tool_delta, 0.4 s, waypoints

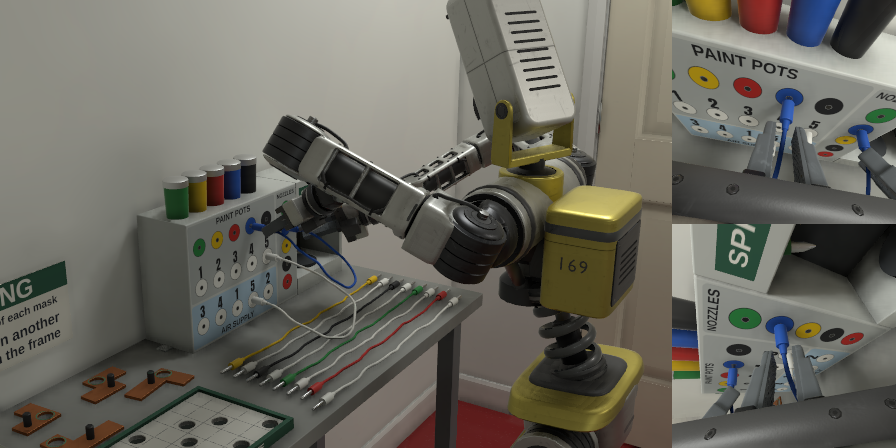R -66 583 1773, -94 33 4, 31 82 49, 19. L -128 545 1664, -69 57 45, 54 0 84, 19. Base. Camera 756, 0 31 95, 100 0 0

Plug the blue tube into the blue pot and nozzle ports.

R499500501500500500481 L500500501500500500481 B500500500
